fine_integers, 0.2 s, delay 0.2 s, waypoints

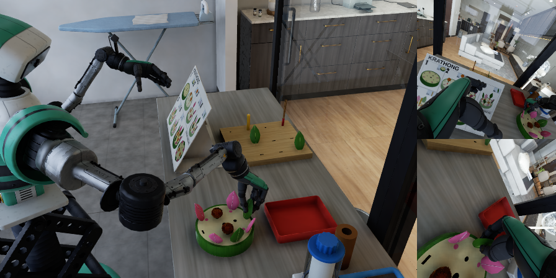R 484 -483 77, -29 -19 -94, 94 -26 -23, 3, tips 15 36 125, 24 54 126, 6 54 125, -10 42 58, -22 42 52. L 502 9 325, -12 -85 -51, -99 13 2, 96, tips 15 12 123, 21 -106 124, 4 -106 125, -13 -107 122, -28 -104 102. Base. Camera -148 -1036 867, 55 64 -54, 75 -66 -3
48416,-48344,7667,-24128,-18927,5422,261,1484,3624,12476,2412,5402,12593,564,5368,12540,-986,4192,5763,-2198,4157,5235,50220,859,32479,14811,-16623,8186,9600,1504,1197,12309,2111,-10564,12424,398,-10618,12530,-1256,-10691,12154,-2811,-10439,10221,0,0,0

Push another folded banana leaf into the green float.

48565,-48477,8467,-24238,-18972,5355,798,1473,3308,12512,2426,5729,12613,567,5701,12575,-1002,4142,5785,-2170,4167,5239,50204,851,32506,14813,-16622,8194,9600,1502,1195,12310,2112,-10563,12425,398,-10616,12531,-1257,-10692,12153,-2812,-10438,10222,-4,-2,-1
